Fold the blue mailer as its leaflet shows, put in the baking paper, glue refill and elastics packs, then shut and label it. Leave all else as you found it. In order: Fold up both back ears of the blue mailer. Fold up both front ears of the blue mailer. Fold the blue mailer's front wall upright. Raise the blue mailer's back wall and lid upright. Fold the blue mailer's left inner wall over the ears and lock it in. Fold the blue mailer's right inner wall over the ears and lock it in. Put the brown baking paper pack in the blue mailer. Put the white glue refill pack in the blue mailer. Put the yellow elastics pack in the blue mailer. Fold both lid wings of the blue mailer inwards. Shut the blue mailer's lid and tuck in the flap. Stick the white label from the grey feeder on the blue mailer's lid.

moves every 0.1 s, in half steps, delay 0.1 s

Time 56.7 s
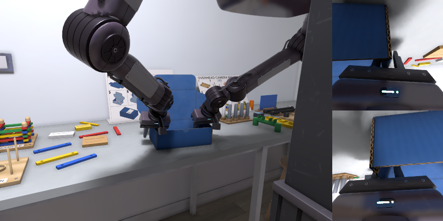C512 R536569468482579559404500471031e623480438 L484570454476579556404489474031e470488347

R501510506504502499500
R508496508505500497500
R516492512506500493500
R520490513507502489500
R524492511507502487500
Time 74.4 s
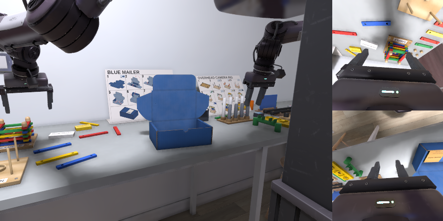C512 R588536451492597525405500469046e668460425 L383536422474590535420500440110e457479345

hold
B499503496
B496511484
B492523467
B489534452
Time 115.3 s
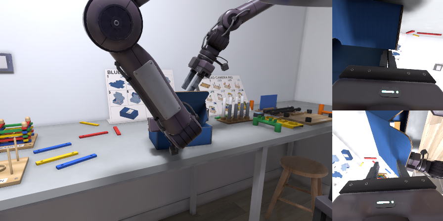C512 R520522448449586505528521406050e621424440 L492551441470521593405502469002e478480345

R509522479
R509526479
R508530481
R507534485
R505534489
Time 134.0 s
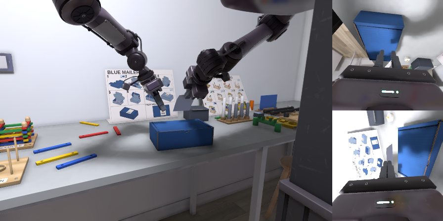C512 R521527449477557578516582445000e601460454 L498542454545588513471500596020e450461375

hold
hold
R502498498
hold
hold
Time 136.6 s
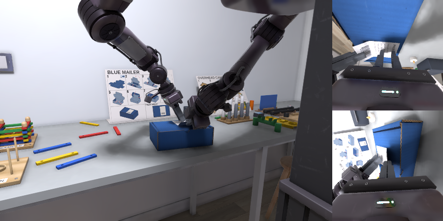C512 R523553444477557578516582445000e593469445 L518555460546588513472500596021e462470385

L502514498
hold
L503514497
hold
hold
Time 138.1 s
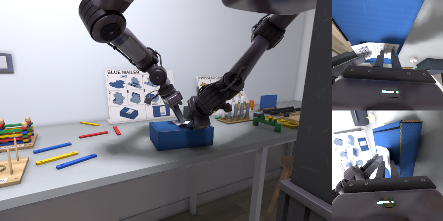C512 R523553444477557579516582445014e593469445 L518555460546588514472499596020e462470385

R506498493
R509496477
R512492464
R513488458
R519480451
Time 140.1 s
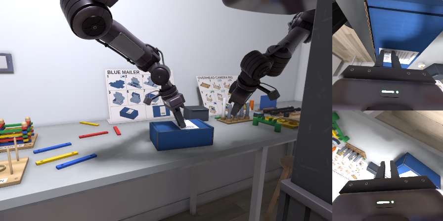C512 R566541437498579561437547438014e631462453 L517556444539591512471500596020e456469374

L523484507
L562488516
R503498497 L570502516
L537516508
L508518502
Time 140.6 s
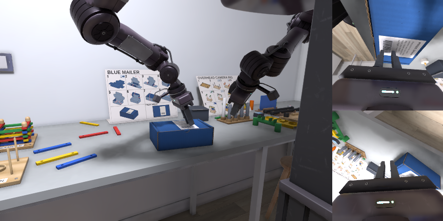C512 R566541437498579561437547438014e631461453 L528555447539591511472500596020e461473379

L498510498
L499502496
L499490496
L492486529500500500500e501488525
L476488583
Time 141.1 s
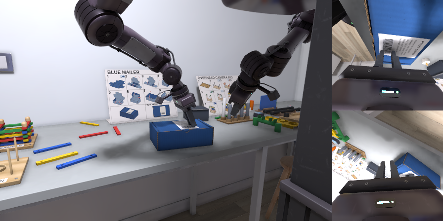C512 R565541438498579561437547438014e631462453 L528555447539591511472500596020e461472381

L475502587
L488516546
L498520508
hold
L501508496
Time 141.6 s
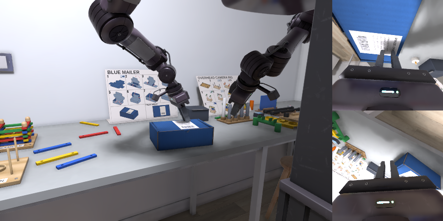C512 R566540437498579562437547438014e631461453 L524556461539591512472500596020e466470389

L501494496
L477488491
L439490480
L434502473
L467516482
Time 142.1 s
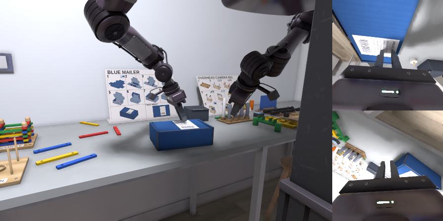C512 R566541438498579561437547438014e631461453 L515555459539591512471500596020e460468385

L493518494
L502514498
hold
hold
hold
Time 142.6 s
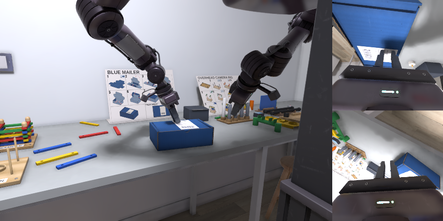C512 R566541437498579562437547438014e631461453 L513556458539591512472499596019e460468384

hold
hold
R500502500
hold
hold
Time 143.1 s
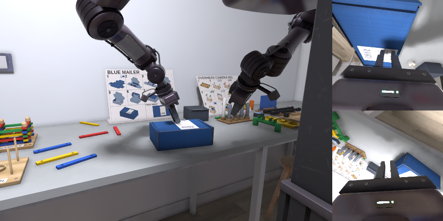C512 R565541437498579562437547438014e631462453 L513556458539591512472499596019e460468384

hold
R502498500500500500540 L503502497498500502540
R502498500500500500540 L501486496
R502500498500500500540 L495464493
R501498496500500500540 L485446486500498500500
R501498494502500500540 L470444469500490500500
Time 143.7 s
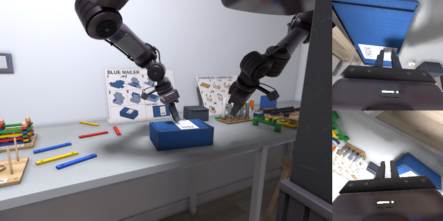C512 R566541438498579561437547438022e631462453 L512551458539591511471500596025e457466382

R501498494502500500531 L459450456500482500500
L446470441500470500500
L435488432500458500500
L432498426498452502500
L434500426498452502500
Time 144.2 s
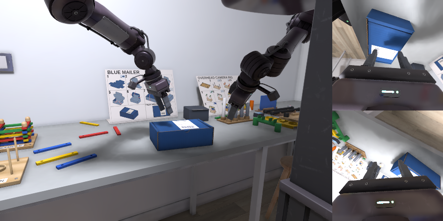C512 R565541437498579562437547438060e630461453 L497542443534592521446500584059e445459359

L434500426500454500500
L434498426500454500500
L436498428498456502500
L441498434498458502500
L452500446500466502500
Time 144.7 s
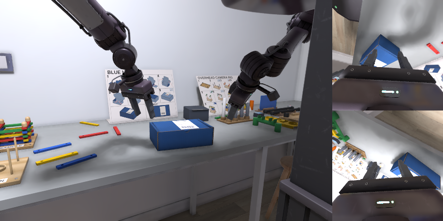C512 R565541437498579562437547438060e630461453 L479542423521593532415501553059e439441338

L468500460500476502500
L484498478500488500500
L497498493
hold
hold
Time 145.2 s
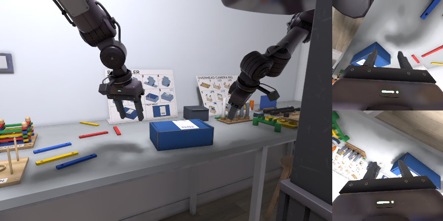C512 R565541437498579562437547438060e631461453 L473542416516593535408501540059e438434334

R502500498
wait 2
R505500497
hold
R502498498
hold
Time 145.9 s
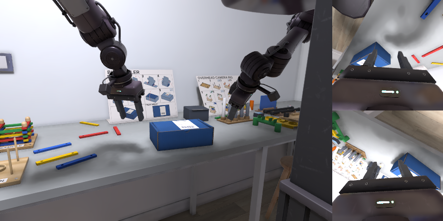C512 R565541437498579562437547438060e630461453 L473542416516593534408500540059e438434334

hold
hold
hold
hold
hold
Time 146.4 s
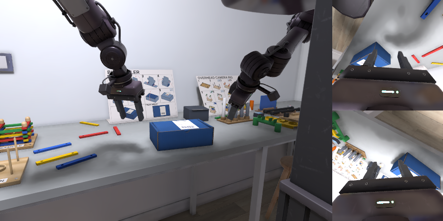C512 R565541437498579562437547438060e630461453 L473542416516593534408500540059e438434334

hold
hold
hold
hold
hold
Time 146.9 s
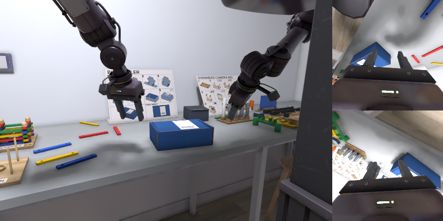C512 R565541437498579562437547438060e630461453 L473542416516593534408500540059e438434334

done
